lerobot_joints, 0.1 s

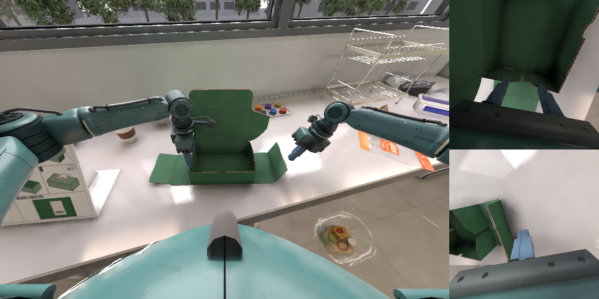R joints 79 57 -90 89 104 -70 26, 490 -260 892, -1 37 -93, 3 -93 -37, 0. L joints 82 33 -89 94 84 -87 -27, 477 123 913, 0 0 -100, -100 -3 0, 59. Torso joints 396. Base. Head 0 46. Camera 107 -1 1325, 70 0 -72, 0 -100 0
{"right_j1.pos": 79.2, "right_j2.pos": 56.8, "right_j3.pos": -90.3, "right_j4.pos": 88.8, "right_j5.pos": 103.7, "right_j6.pos": -70.1, "right_j7.pos": 25.9, "right_grip.pos": 0, "left_j1.pos": 82.4, "left_j2.pos": 32.6, "left_j3.pos": -89.0, "left_j4.pos": 94.2, "left_j5.pos": 83.5, "left_j6.pos": -87.2, "left_j7.pos": -26.9, "left_grip.pos": 54, "t1.pos": 395.9, "forward.pos": 0.0, "left.pos": 0.0, "turn_left.pos": 0.0, "pan.pos": 0.0, "tilt.pos": 45.8}

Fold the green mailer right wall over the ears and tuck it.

{"right_j1.pos": 78.1, "right_j2.pos": 50.2, "right_j3.pos": -94.2, "right_j4.pos": 89.5, "right_j5.pos": 93.8, "right_j6.pos": -68.0, "right_j7.pos": 35.7, "right_grip.pos": 0, "left_j1.pos": 81.3, "left_j2.pos": 32.2, "left_j3.pos": -89.9, "left_j4.pos": 93.1, "left_j5.pos": 82.9, "left_j6.pos": -86.3, "left_j7.pos": -27.3, "left_grip.pos": 55, "t1.pos": 395.2, "forward.pos": 0.0, "left.pos": 0.0, "turn_left.pos": 0.0, "pan.pos": 0.0, "tilt.pos": 45.8}
